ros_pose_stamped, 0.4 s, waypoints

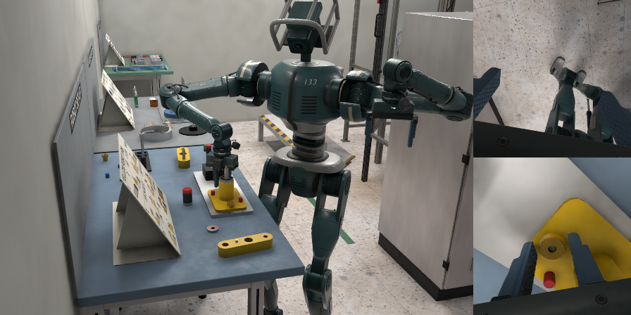R 313 -188 897, 0 0 -100, -12 99 0, 37. L 311 390 1168, 0 0 -100, 34 -94 0, 110. Base. Camera 1668 674 1608, -81 -48 -35, -51 86 0
right_pose: {position: {x: 0.3135, y: -0.1883, z: 0.8967}, orientation: {x: 0.062, y: -0.998, z: 0.001, w: 0.001}}
right_gripper: {position: 0.0366}
left_pose: {position: {x: 0.3107, y: 0.3902, z: 1.1682}, orientation: {x: 0.985, y: 0.172, z: -0.001, w: 0.002}}
left_gripper: {position: 0.1100}
base: {forward: 0.0000, left: 0.0000, turn_left: 0.000}

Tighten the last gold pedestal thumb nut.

right_pose: {position: {x: 0.3136, y: -0.1880, z: 0.8968}, orientation: {x: 0.239, y: -0.971, z: 0.000, w: 0.000}}
left_pose: {position: {x: 0.3110, y: 0.3902, z: 1.1685}, orientation: {x: 0.985, y: 0.172, z: 0.000, w: 0.002}}
base: {forward: -0.0001, left: 0.0000, turn_left: 0.000}
